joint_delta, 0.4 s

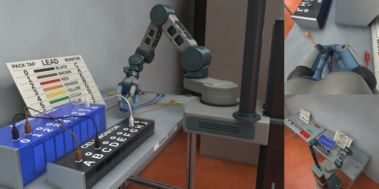R joints 38 -33 34 127 -54 26 50, 443 124 54, -17 75 -65, 78 -30 -55, 4, tips 0 -6 158, 10 0 159, 0 17 155, -17 0 156. Torso joints 594. Base. Camera -119 1043 360, 45 -87 -23, -89 -46 -1

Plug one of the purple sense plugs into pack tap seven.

R548471387488485580563496t500525482i462500471m500472482r529500481 B500500500
